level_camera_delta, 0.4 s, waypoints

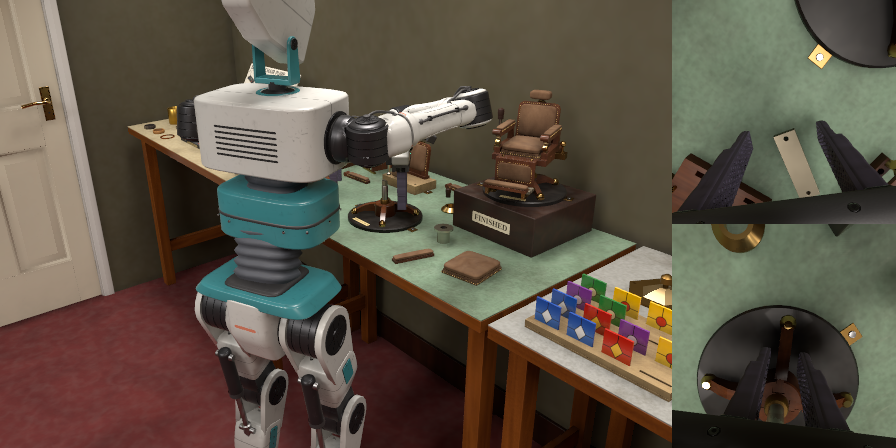R 171 704 1757, 2 100 0, -16 0 -99, 32. L -25 695 1935, 0 100 0, -15 0 -99, 76. Base. Camera 753, -1 40 92, 100 4 0

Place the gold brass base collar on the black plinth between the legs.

R551472518500499500540 L500500500500500500500
